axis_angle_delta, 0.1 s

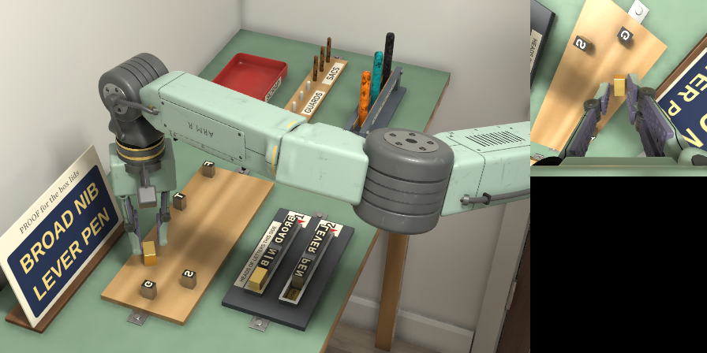R 817 -48 865, 1 0 -100, 100 8 1, 24. Base. Camera 753 870 1685, -9 -78 -62, -99 10 1

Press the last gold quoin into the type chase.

position: 0.1 0.1 -1.0; rotation: 0.00 0.00 1.00 2.0
